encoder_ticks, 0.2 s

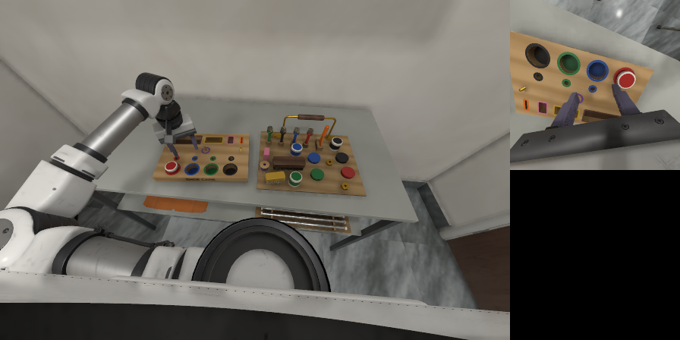R joints -90 92 82 109 86 97 130, 623 278 138, 0 1 -100, -51 86 1, 61. Torso joints 578. Base. Head 4 56. Camera 241 5 597, 56 4 -83, 7 -100 0
1021,3098,2985,3288,3027,3148,3526,61,578,0,0,2048,2092,2685

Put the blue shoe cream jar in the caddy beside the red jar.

1076,3094,2984,3327,3021,3144,3467,61,577,0,0,2048,2092,2685
